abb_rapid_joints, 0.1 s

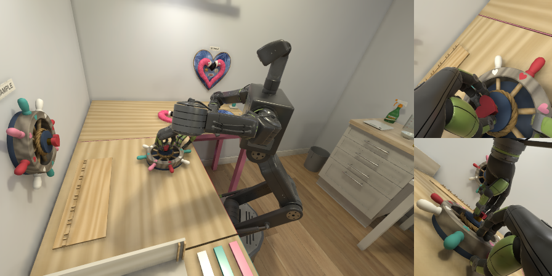R joints 59 38 -101 124 -31 -39 91, 386 60 38, 41 52 -74, 45 59 67, 32, tips 15 24 124, 23 71 125, 6 71 125, -10 41 66, -21 39 60. L joints 107 39 -119 126 53 -77 110, 442 148 71, -1 0 -100, -97 -24 0, 24, tips 17 -28 124, 24 -72 125, 5 -60 124, -10 -40 60, -21 -39 54. Torso joints 373. Base. Camera 198 861 609, 6 -85 -52, -98 -16 15
T_ROB_R: MoveAbsJ [59.0,38.3,-100.6,124.3,-31.2,-39.0,90.7], vmax, fine, tool0;
T_ROB_R: g_MoveTo 31.9;
T_ROB_R: Set_thumb [15.0,23.6,124.0];
T_ROB_R: Set_index [23.2,70.5,124.8];
T_ROB_R: Set_middle [6.3,70.5,125.2];
T_ROB_R: Set_ring [-10.0,40.7,65.7];
T_ROB_R: Set_little [-21.1,39.3,59.8];
T_ROB_L: MoveAbsJ [107.4,38.5,-119.4,126.1,53.1,-76.8,110.0], vmax, fine, tool0;
T_ROB_L: g_MoveTo 23.5;
T_ROB_L: Set_thumb [16.8,-27.6,124.0];
T_ROB_L: Set_index [24.1,-72.0,125.3];
T_ROB_L: Set_middle [5.4,-60.2,123.8];
T_ROB_L: Set_ring [-9.7,-40.3,60.0];
T_ROB_L: Set_little [-21.1,-39.4,54.0];
Set_torso [373.3];
Set_base [0.0,0.0,0.0];

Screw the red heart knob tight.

T_ROB_R: MoveAbsJ [59.1,37.9,-101.5,123.4,-29.7,-38.9,90.4], vmax, fine, tool0;
T_ROB_R: g_MoveTo 17.0;
T_ROB_R: Set_thumb [15.2,23.6,124.0];
T_ROB_R: Set_index [23.2,70.6,124.8];
T_ROB_R: Set_middle [5.7,52.9,120.4];
T_ROB_R: Set_little [-21.6,39.3,59.1];
T_ROB_L: MoveAbsJ [110.1,47.4,-123.2,126.8,50.5,-56.1,82.1], vmax, fine, tool0;
T_ROB_L: g_MoveTo 8.2;
T_ROB_L: Set_thumb [17.3,-54.4,114.1];
T_ROB_L: Set_index [22.1,-53.8,120.8];
T_ROB_L: Set_middle [5.4,-52.6,121.2];
T_ROB_L: Set_ring [-9.7,-41.3,57.1];
T_ROB_L: Set_little [-21.1,-40.4,52.0];
Set_base [-0.2,0.0,0.0];
